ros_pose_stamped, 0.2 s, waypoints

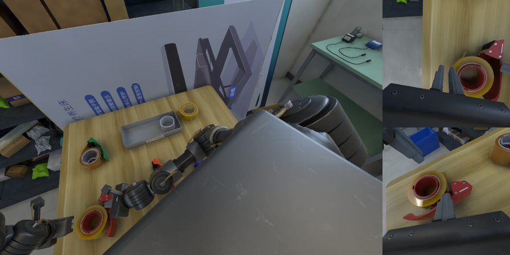R 404 124 73, 50 61 -62, 77 -63 0, 0. L 444 257 104, 34 0 -94, -51 -84 -18, 12. Base. Camera 100 -50 757, 42 -39 -82, -69 -73 0
right_pose: {position: {x: 0.4045, y: 0.1242, z: 0.0731}, orientation: {x: -0.814, y: -0.385, z: -0.393, w: 0.188}}
right_gripper: {position: 0.0000}
left_pose: {position: {x: 0.4437, y: 0.2566, z: 0.1039}, orientation: {x: -0.945, y: 0.278, z: -0.168, w: 0.047}}
left_gripper: {position: 0.0120}
base: {forward: 0.0000, left: 0.0000, turn_left: 0.000}

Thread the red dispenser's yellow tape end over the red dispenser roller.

right_pose: {position: {x: 0.4044, y: 0.1221, z: 0.0623}, orientation: {x: -0.818, y: -0.389, z: -0.383, w: 0.181}}
right_gripper: {position: 0.0003}
left_pose: {position: {x: 0.4499, y: 0.2473, z: 0.0987}, orientation: {x: -0.945, y: 0.292, z: -0.143, w: 0.038}}
